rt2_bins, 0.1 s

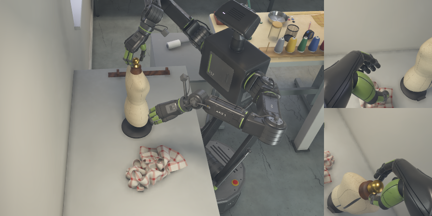R 442 -193 464, -1 0 -100, 100 6 -1, 39, tips 15 20 124, 24 74 126, 6 74 125, -10 40 64, -22 40 58. L 467 32 354, -11 -51 -85, -97 23 -1, 59, tips 15 -9 124, 21 -84 126, 4 -84 126, -13 -84 121, -28 -86 109. Base. Camera 1085 831 1509, -41 -52 -75, -82 58 4

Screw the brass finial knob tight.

0 128 128 128 127 128 169 158 129 129 128 128 126 128 128 126 128 128 128 129 129 127 129 128 128 128 128 128 128 97 128 128 128 128 128 128 128 128 128 128 128 128 128 128 128 128 128 128
